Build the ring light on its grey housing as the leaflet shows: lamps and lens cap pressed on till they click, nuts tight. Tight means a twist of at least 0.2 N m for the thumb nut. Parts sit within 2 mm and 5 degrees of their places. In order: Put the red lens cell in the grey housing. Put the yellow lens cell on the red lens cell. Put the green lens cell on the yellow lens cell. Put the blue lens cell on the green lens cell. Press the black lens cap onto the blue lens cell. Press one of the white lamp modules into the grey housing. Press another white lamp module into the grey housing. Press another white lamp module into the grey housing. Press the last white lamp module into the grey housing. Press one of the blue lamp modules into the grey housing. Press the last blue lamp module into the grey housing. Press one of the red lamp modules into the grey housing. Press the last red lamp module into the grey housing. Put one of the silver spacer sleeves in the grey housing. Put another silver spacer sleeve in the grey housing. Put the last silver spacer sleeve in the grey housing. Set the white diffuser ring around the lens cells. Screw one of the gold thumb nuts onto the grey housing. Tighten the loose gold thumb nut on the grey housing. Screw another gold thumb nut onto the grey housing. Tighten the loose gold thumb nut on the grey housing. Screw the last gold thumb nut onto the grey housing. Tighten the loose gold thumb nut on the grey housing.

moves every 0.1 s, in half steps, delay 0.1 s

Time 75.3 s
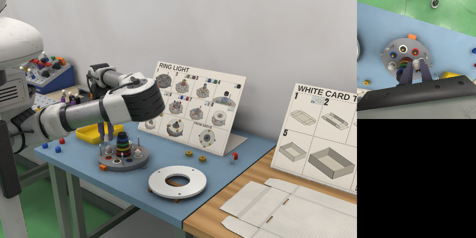C523 R437646552500600500402500518020e475582471

R531554471
R514546488
R503526497
hold
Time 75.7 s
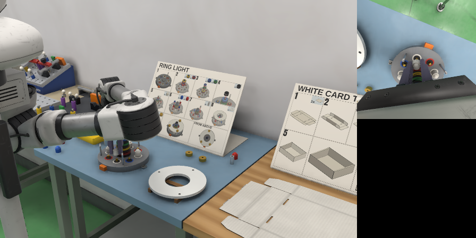C523 R444656545500600500401500512020e474589460

hold
hold
R498506501
R497512503
R497516503
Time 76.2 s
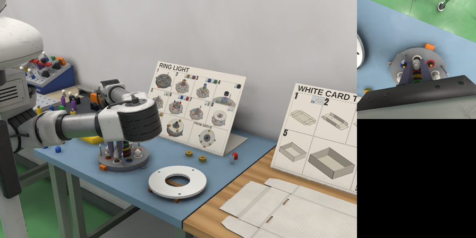C523 R444658545500600500401500512020e474589460

R498516501
R500516500500498500500
R500518500
R500520500
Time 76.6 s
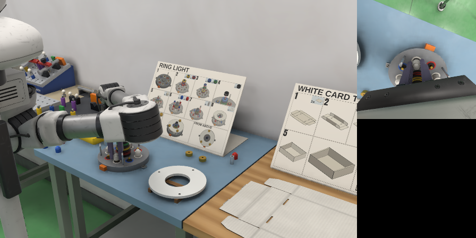C523 R444660545500600500401500512020e475590461

R500520500
hold
hold
R499504498
